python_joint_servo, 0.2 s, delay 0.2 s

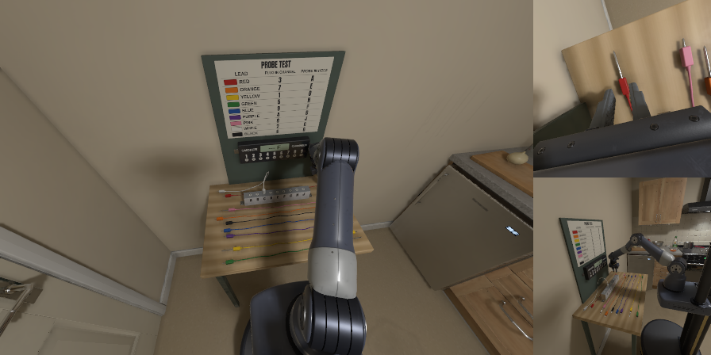R joints 17 66 52 -20 56 85, 649 -245 917, 5 -31 -95, -100 1 -6, 24. Torso joints 581. Base. Head -8 45. Camera 22 142 1609, 70 -10 -71, -14 -99 0
arm.servo_j([0.297, 1.148, 0.908, -0.348, 0.969, 1.476])
arm.gripper.move(0.024)
torso.move(0.581)
base.move(0.000, 0.000, 0.000)
head.move(-0.138, 0.786)

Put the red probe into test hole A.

arm.servo_j([0.297, 1.168, 0.905, -0.351, 0.953, 1.483])
head.move(-0.137, 0.787)
